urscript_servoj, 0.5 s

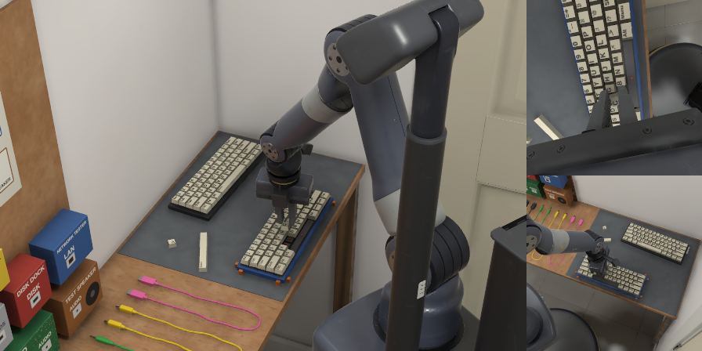R joints -8 35 105 -12 36 66, 454 25 70, 10 -11 -99, -75 -66 0, 14. Torso joints 497. Base. Camera -745 835 1252, 68 -43 -59, -54 -84 -2
servoj([-0.1313, 0.6024, 1.8387, -0.2098, 0.6288, 1.1458])
rq_move(222)
set_torso([0.497])
set_base([0.000, 0.000, 0.0000])

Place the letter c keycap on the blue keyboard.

servoj([-0.1690, 0.6200, 1.8862, -0.2328, 0.5925, 1.3385])
rq_move(231)
set_base([0.000, 0.000, -0.0002])
